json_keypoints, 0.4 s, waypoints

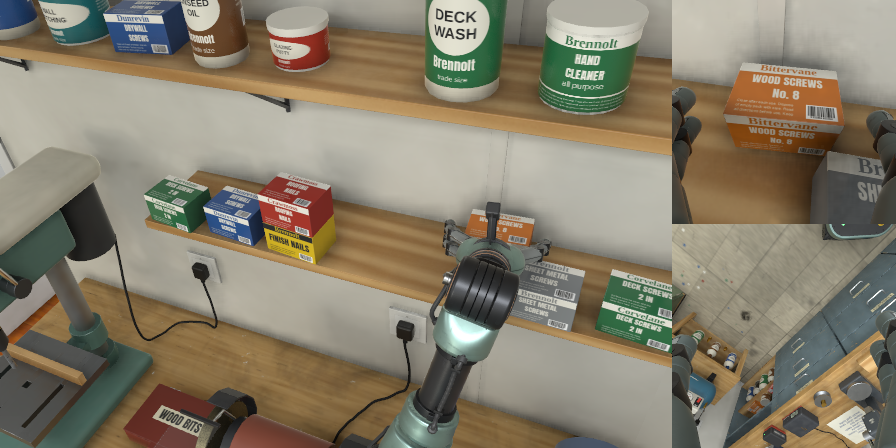R 324 -497 34, 0 0 -100, 0 100 0, 126, tips 0 -75 146, 12 74 147, -12 74 147. L 660 551 73, 56 71 -42, 79 -62 0, 125, tips 0 71 146, 12 -71 147, -12 -71 147. Camera 239 -33 685, 22 75 -63, 94 -34 -8
{"right": {"points": [324.4, -497.4, 154.0, 324.2, -570.5, 34.0, 324.2, -424.4, 34.0], "thumb": [0.0, -74.9, 145.6], "index": [11.5, 73.6, 146.7], "middle": [-11.5, 73.6, 146.7]}, "left": {"points": [592.6, 465.2, 122.9, 717.2, 506.0, 73.2, 603.1, 595.8, 72.8], "thumb": [0.0, 71.3, 145.7], "index": [11.5, -71.0, 146.9], "middle": [-11.5, -71.0, 146.9]}}

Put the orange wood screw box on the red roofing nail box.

{"right": {"points": [324.1, -497.3, 154.1, 324.1, -570.4, 34.1, 324.0, -424.3, 34.1]}, "left": {"points": [625.2, 504.4, 103.0, 746.4, 541.9, 43.4, 631.7, 630.6, 42.3], "thumb": [0.0, 71.3, 145.8], "index": [11.5, -70.9, 147.0], "middle": [-11.5, -70.8, 147.0]}}
